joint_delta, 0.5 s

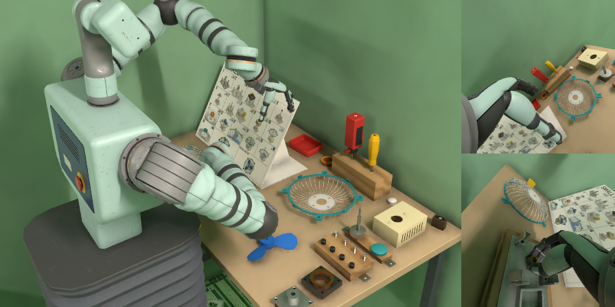R joints 46 10 -69 93 46 -72 46, 348 137 40, 1 -1 -100, 50 86 0, 10, tips 13 28 104, 20 51 105, 6 50 105. L joints 115 38 -91 106 -132 89 -109, 467 -16 332, 0 0 -100, -100 0 0, 81, tips 13 10 103, 18 -89 104, 3 -90 105. Torso joints 312. Base. Camera -286 -1021 1006, 43 72 -54, 84 -54 -5

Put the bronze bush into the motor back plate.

R516483498492520448518490t501505499i499497499m500499499 B500500500
